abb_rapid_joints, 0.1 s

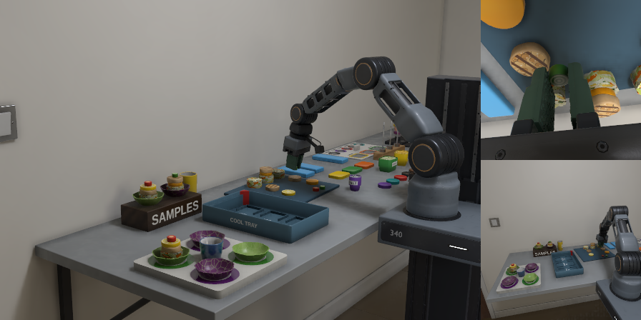R joints 105 42 82 4 45 -17, -77 -554 78, 0 -19 -98, 100 0 0, 17. Torso joints 511. Base. Camera 1761 632 609, -77 -59 -23, -61 79 1
MoveAbsJ [104.9,42.3,82.2,4.3,44.8,-17.3], vmax, fine, tool0;
g_MoveTo 16.8;
Set_torso [511.3];
Set_base [0.0,0.0,0.0];

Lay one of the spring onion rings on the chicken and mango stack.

MoveAbsJ [101.8,48.9,68.7,3.5,51.3,-13.7], vmax, fine, tool0;
g_MoveTo 15.9;
